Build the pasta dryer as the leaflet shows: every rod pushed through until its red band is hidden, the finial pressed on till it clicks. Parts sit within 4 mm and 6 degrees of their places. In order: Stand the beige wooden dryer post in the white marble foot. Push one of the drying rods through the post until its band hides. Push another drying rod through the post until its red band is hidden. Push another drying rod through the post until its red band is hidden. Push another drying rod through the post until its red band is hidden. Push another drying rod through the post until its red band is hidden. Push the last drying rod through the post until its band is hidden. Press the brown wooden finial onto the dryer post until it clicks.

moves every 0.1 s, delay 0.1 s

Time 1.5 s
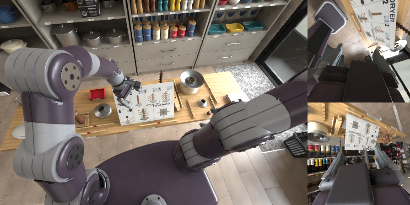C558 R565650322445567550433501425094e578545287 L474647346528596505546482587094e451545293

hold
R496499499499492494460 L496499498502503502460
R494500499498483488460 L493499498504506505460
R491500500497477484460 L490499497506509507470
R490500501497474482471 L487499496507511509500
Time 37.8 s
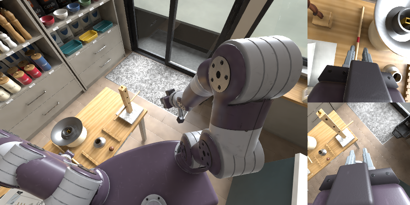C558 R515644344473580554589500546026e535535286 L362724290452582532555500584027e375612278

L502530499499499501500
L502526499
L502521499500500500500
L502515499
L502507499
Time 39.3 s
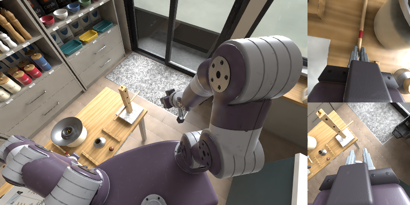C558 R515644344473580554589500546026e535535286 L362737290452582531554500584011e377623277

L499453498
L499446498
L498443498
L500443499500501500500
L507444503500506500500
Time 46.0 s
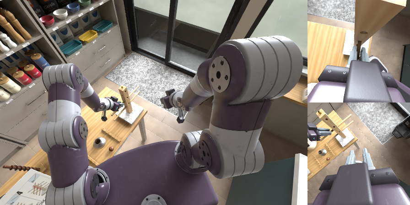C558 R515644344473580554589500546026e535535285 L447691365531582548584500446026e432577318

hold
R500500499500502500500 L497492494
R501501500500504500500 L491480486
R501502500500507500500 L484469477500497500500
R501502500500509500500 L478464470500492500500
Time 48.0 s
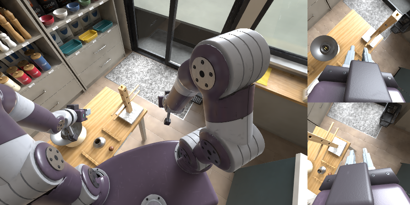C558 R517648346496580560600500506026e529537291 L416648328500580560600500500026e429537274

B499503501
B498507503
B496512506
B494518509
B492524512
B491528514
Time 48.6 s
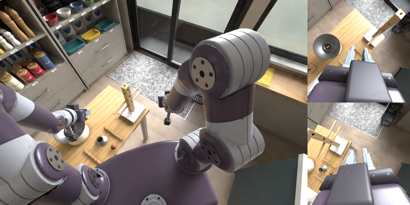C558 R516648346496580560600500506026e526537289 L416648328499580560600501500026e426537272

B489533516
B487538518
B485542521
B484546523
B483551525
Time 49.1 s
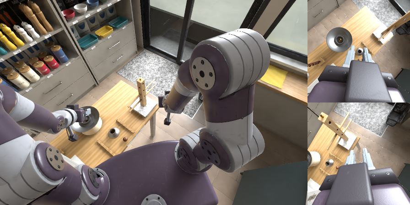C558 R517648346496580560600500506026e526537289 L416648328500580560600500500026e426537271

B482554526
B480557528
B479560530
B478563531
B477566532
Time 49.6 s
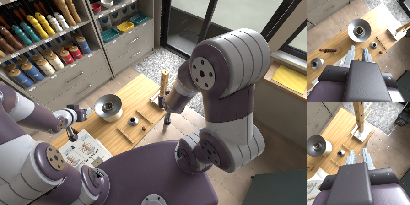C558 R517648346496580560600500506026e525537288 L416648328500580560600500500026e425537270

B476568533
R499499498 B475569534
B475570535
B475572536
B475572536
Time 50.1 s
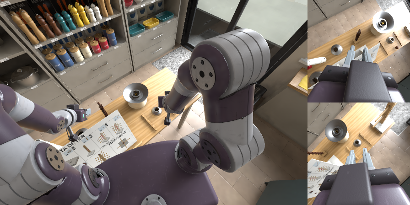C558 R517648346497580560600500506026e529537290 L416648328500580560600500500026e429537274

B474572535
B474571535
B475571535
L501499499500500500500 B475570534
B476568533
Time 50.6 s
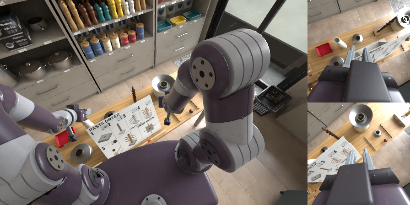C558 R517648346497580560600500506026e525537289 L416648328500580560600500500026e425537271

B477566533
B478564532
B478561530
B479558529
B481556527
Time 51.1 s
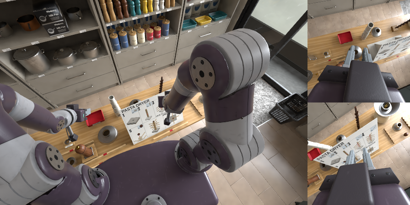C558 R517648346497580560600500506026e526537289 L416648328500580560600500500026e426537271

B482552525
L502499500 B483548524
B485544522
B487539519
B489534517
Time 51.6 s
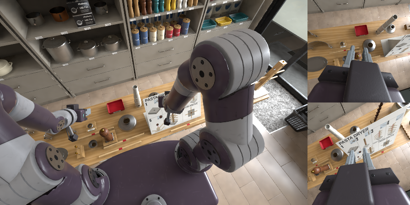C558 R517648346497580560600500506026e528537290 L417648328500580560600500500026e428537273

B490530515
B492525512
B493520510
B495515507
B497510504
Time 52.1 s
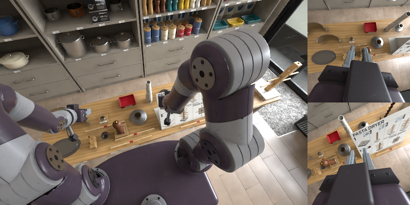C558 R517648346497580560600500506026e530537291 L417648328500580560600500500026e430537274

hold
hold
hold
hold
hold
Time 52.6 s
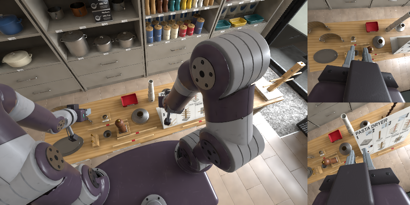C558 R517648346496580560600500506026e528537290 L416648328500580560600500500026e428537274

hold
L497513504499509501497
L495527509497518502500e475521524
Re502501498 L492537513495525503500e469530530
L491542515495529504500
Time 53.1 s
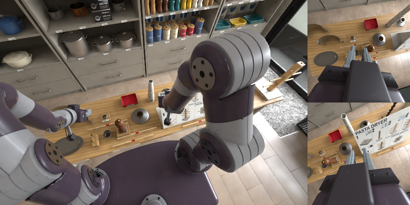C558 R517647346496580560600500506026e529536290 L415654331509582557598502483023e420544283

L490544515495530505500
L490544514495530504500
L490544513495530504500
L490544513495530505500
L490544513495530505500
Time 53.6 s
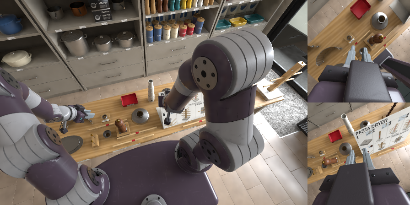C558 R517647346496580560600500506026e529536290 L410678339530588537574503433023e406565300

L489545513495529505500
L490546511496525504500
L492546509497521504500
L495546506498515503500
L497544504499510502500
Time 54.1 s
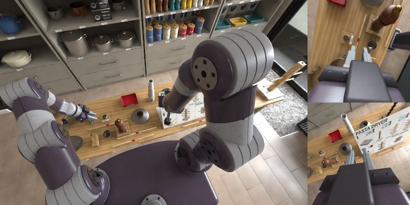C558 R517647346496580560600500506026e529536290 L405700344537592515538500407023e402587309

L499537502
L500527500501501501500
L501515500501500501500
hold
hold
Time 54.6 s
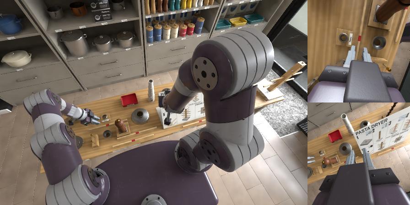C558 R517647346496580560600500506026e529536290 L404718346536593510528500404023e401604312

hold
hold
L501512498
L502524498500499500500
L503530497
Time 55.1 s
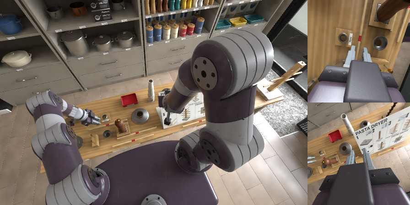C558 R517647346496580560600500506026e529536290 L404721346536593511529500404023e401606313

L503530498500499501500
L502527498
L501522498501499501500
L501517499
L501513499
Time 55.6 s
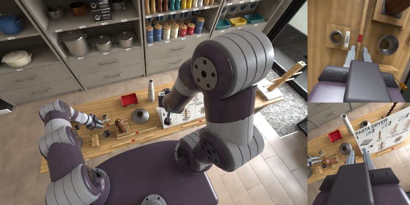C558 R517647346496580560600500506026e529536290 L405737345536593511530500405023e402622312

hold
L500501499
hold
hold
L501499500500500500477
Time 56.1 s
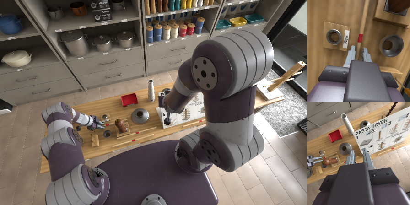C558 R517647346496580560600500506026e529536290 L404738345535593511530500405023e402624311

hold
hold
L500499499
R499501498500499500500 L500496499
R488509493500496500500 L500484499
R476518487500491500500 L500471500
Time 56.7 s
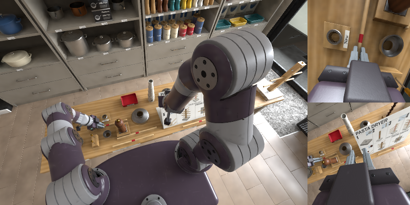C558 R516647345496580560600500507026e528537291 L404737345535593511530500405011e402621312

R466528482500484500500 L500459500
R462534480500478500500 L501451500
R463538480499473500500 L501448500
R466538480499469501500 L501447500
R471537481498466501500 L501447500
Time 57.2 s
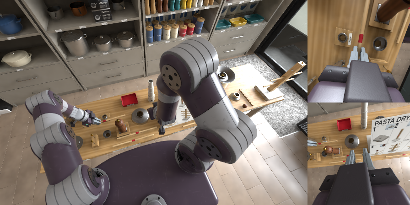C558 R500662338480580556593498536026e516548300 L404717345535593512531501405011e402602312

R476534483498466501500 L502447499499500499500
R481532485499466501500 L503448497499498499500
R483531485499466501500 L504448495500496499500
R485531486499466501500 L507449492500492499500
R486531487499467500500 L510450488500489499500
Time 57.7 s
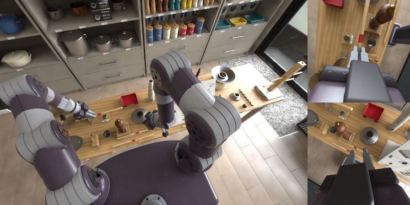C558 R486682330450581531551498586026e512569319 L405688344535593514535501406011e406573305

R488531487499467500500 L513452484500485499500
R489533486499467500500 L515454481500482498500
R490537487499468500500 L517456479500480498500
R491542488499470500500 L517457478500479498500
R493545490500476500500 L517458477500478498500e524460467
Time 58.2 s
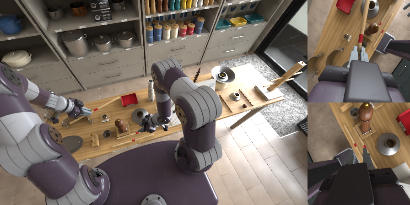C558 R479701324442582497494500600026e510588332 L412664334529592526563502422011e416549290

R496545492500483500500 L516460478500479498500
R499539495500491499500 L513467482500483498500
R501530498500496499500 L510477486500488498500
R501516499501499500500 L506487493500493499500
L503495497
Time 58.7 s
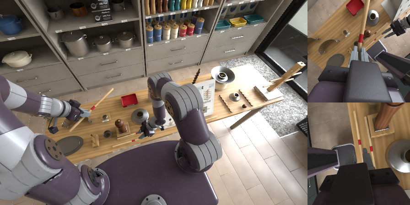C558 R476721322445582483472501596026e507606336 L418649326522591534583500444011e425538277

R500501500
hold
hold
hold
hold
R499513500
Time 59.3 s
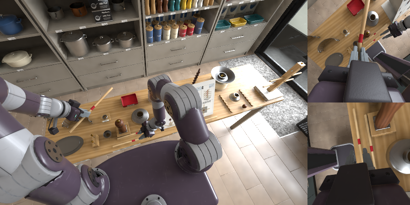C558 R477723322445582484472500596026e507608335 L419648325522591534584500446011e426537275

R497526500
R498530500
R499527500500500500500
R501521499
R501515499
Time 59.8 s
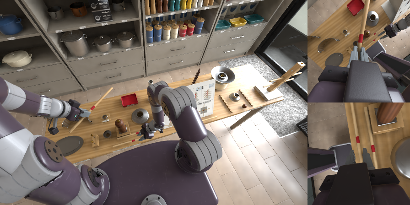C558 R475736322445582483472501596026e506621335 L419648325522591534584500446011e427537275

R501508500
hold
hold
R501499499500500500474
hold
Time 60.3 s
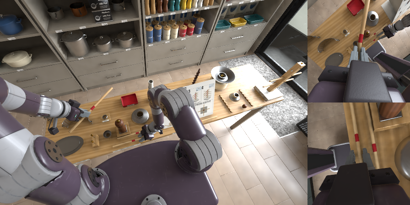C558 R475739322445582484472500596026e506624335 L419648325522591534584500446011e426537276

hold
hold
R500497499
R500482500
R500466500
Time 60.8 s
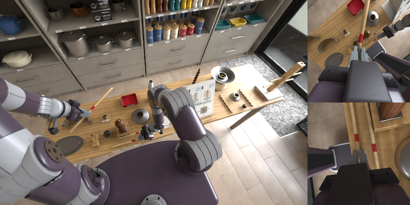C558 R475738322445582484472500596011e506623335 L419648325522591534584500446011e426537275

R500452500
R500445500
R500442500
R499443500
R499442499
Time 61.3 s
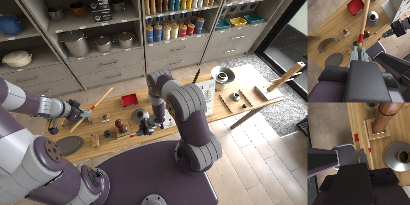C558 R475708323445582485473500596011e507593334 L419648325522591534584500446011e426537276

R500442500499500500500
R502442501499504500500
R503444503499509501500
R507451506500519501500
R511461509500528501500
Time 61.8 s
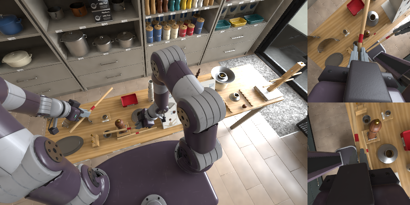C558 R477679324443582493488500599011e513564323 L419648325522591534584500446011e426537276

R514471511500532501500
R514479512500533501500
R515485511501534500500e506486471
R516488511501534500500e503489470
R518488511501534500500e502490471
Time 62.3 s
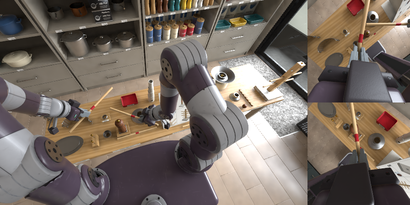C558 R485668330448581527547500588011e518553308 L419648325522591534584500446011e427537275

R519487511501534500500e498488477 Le499498502
R522486511501534500500e497487481
R525484513501534500500e498486483 Le498498502
R530481515501534500500
R535477516501534500500
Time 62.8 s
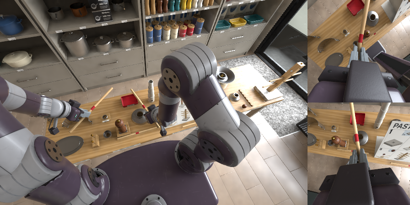C558 R497661336473580553589500546011e519547298 L419649325522591534584500446011e426537276

R542473517501531500500
R545470518501526499500
R539474516501518499500
R529480512501511499500
R516489507
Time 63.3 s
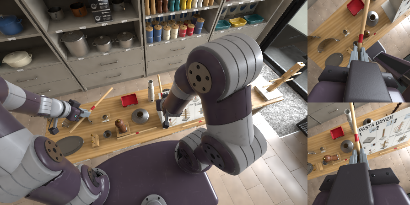C558 R514649344494580559600501510011e527539291 L418649325522591534584500446011e426537276

R506496502500502499500
R501499500500501500500
R500499500
hold
hold
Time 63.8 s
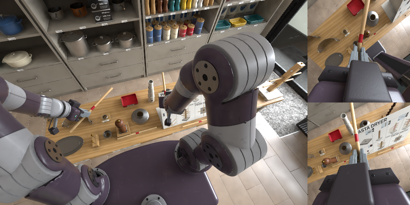C558 R517648345496580560600500506011e530537289 L419649325522591534584500446011e426537276

B501497498
B502491495
B504485492
B505479488
B506473484
B508466481
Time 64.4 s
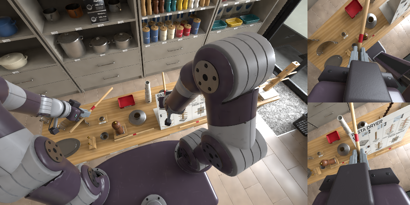C558 R518648345496580560600500506011e531537290 L419649326522591534584500446011e427537277

B510461478
B510456475
B511451472
B512446470
B513442467
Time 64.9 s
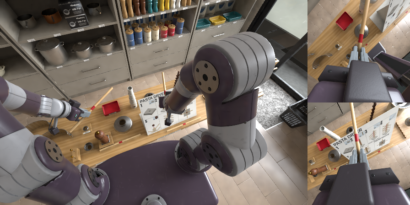C558 R518648345496580560600500506011e531537289 L419649325522591534584500446011e427537276

B514438465
B514435463
B515432462
B515430461
B516428460
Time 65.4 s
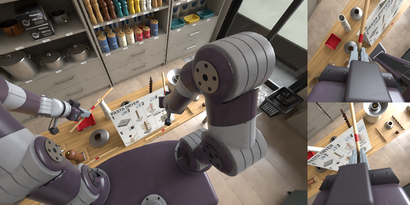C558 R517648345496580560600500506011e534537290 L419649325522591534584500446011e430537279

B516427458
B516427458
B515427459
B515427459
B515428459
